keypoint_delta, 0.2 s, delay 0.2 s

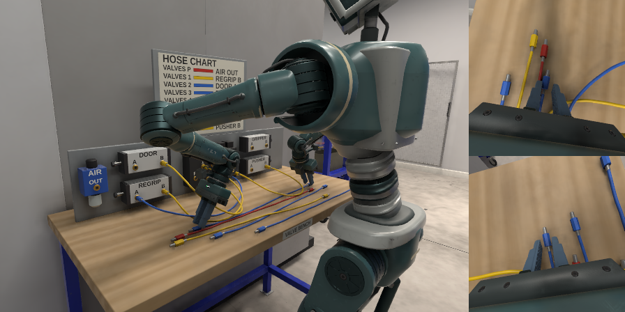R 333 373 1223, 37 87 34, 69 -1 -72, 21. L -100 372 797, -39 87 -31, -62 0 78, 21. Base. Camera 397, 0 21 98, 100 -1 0

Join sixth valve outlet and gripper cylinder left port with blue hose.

R500504500499500500499500500 L490504511501500501501500502 B500500500
